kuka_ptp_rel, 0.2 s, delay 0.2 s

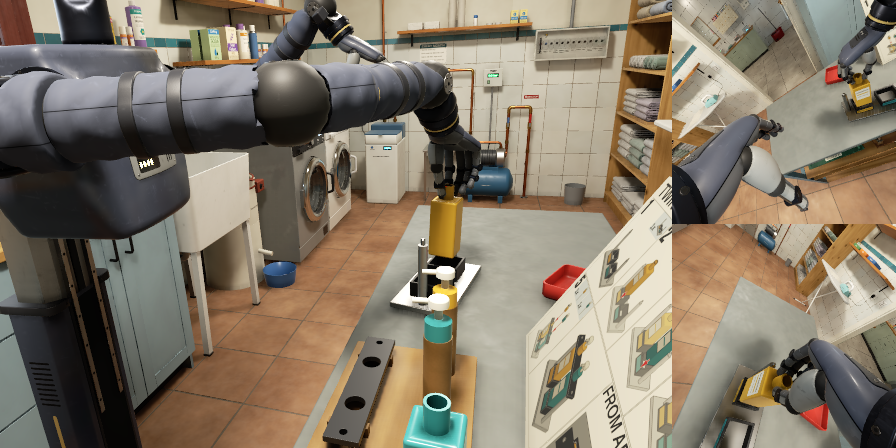R joints 92 -6 -91 58 91 -53 3, 586 200 187, 0 0 -100, 48 88 0, 17, tips 15 31 124, 21 62 125, 4 63 126, -13 58 122, -27 60 109. L joints 1 84 38 115 86 -93 21, 418 446 345, 0 0 -100, -100 0 0, 96, tips 15 12 123, 21 -106 124, 4 -106 125, -13 -107 122, -28 -104 102. Torso joints 732. Base. Camera 543 -687 425, -18 93 -32, 98 17 -5

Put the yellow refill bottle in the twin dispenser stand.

R: PTP_REL {A1 -0.01, A2 0.00, A3 0.01, A4 -0.04, A5 0.02, A6 -0.01, A7 -0.05}
R: GRIP(1.0)
L: PTP_REL {A1 -0.01, A2 0.06, A3 -0.04, A4 -0.02, A5 0.02, A6 0.06, A7 0.02}
